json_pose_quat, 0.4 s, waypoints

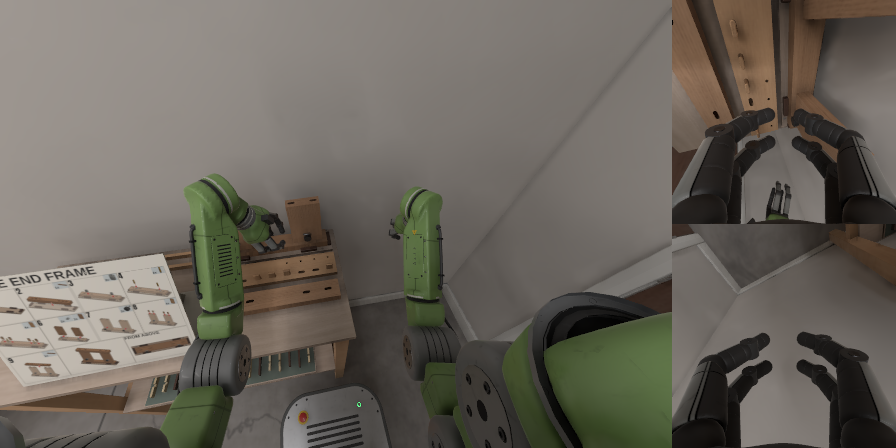R 538 -330 966, 37 -23 -90, 42 91 -5, 29, tips 18 -23 147, 18 22 146, -18 23 146, -18 -23 147. L 535 90 1040, 29 -29 -91, 95 -3 31, 20, tips 18 18 147, 18 -18 147, -18 -18 147, -18 18 147. Base. Camera 110 -14 1557, 65 -11 -75, -17 -98 0
{"right": {"position": [0.538, -0.330, 0.966], "rotation": [0.211, 0.204, 0.953, -0.073], "gripper": 0.029, "thumb": [0.018, -0.023, 0.147], "index": [0.018, 0.022, 0.146], "middle": [-0.018, 0.023, 0.146], "ring": [-0.018, -0.023, 0.147]}, "left": {"position": [0.535, 0.090, 1.040], "rotation": [0.210, 0.718, 0.664, 0.010], "gripper": 0.020, "thumb": [0.018, 0.018, 0.147], "index": [0.018, -0.018, 0.147], "middle": [-0.018, -0.018, 0.147], "ring": [-0.018, 0.018, 0.147]}, "base": [0.000, 0.000, 0.000]}

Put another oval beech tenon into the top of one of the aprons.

{"right": {"position": [0.531, -0.360, 0.965], "rotation": [0.172, 0.290, 0.942, -0.010], "gripper": 0.030, "thumb": [0.019, -0.024, 0.146]}, "left": {"position": [0.506, -0.057, 0.959], "rotation": [0.092, 0.707, 0.697, -0.081]}}
